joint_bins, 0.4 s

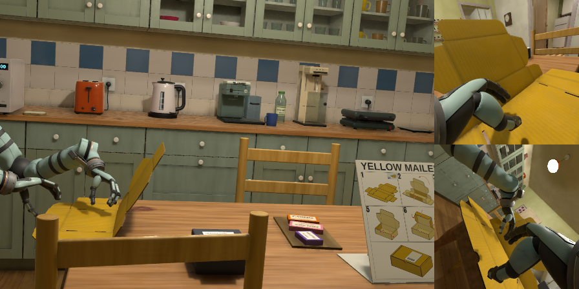R joints 6 12 -30 136 14 -63 16, 427 -43 48, 53 18 -83, 66 52 54, 61, tips 13 3 104, 18 77 106, 4 77 105. L joints 42 19 -16 97 69 -76 47, 572 32 45, -11 -59 -80, -95 30 -9, 39, tips 13 -15 104, 18 -67 105, 3 -67 105. Torso joints 157. Base. Camera 738 -1514 460, 11 98 -14, 99 -10 8

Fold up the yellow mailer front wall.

102 132 121 111 69 201 159 145 128 138 128 128 121 128 128 123 128 130 117 120 111 118 144 108 138 128 128 128 128 128 128 128 128 128 128 128 128 128
